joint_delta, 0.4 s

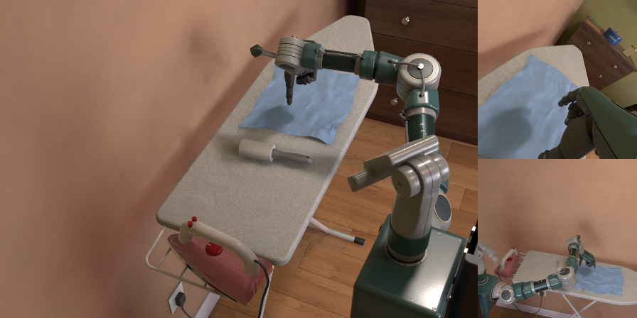R joints -40 116 42 83 73 -92 94, 528 -529 991, 3 2 -100, 10 -99 -1, 59, tips 15 -3 124, 15 98 125, 6 43 75, -10 40 67, -21 39 60. Torso joints 564. Camera -73 753 2094, 39 -61 -70, -87 -48 -6

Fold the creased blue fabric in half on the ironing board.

R462462485385486633416499t500500500i500498500m500500500r500500499l500500500
